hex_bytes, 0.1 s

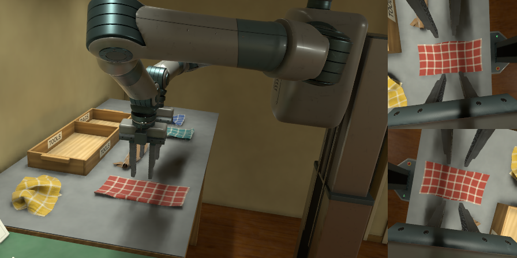R -98 503 1112, -1 99 -12, -100 0 7, 40. L -105 504 975, 1 99 12, 100 0 -7, 40. Base. Camera 604, 3 34 94, 99 -10 0

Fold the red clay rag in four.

7FD7FE809800800800AF97FE801804812803805AF4800800800
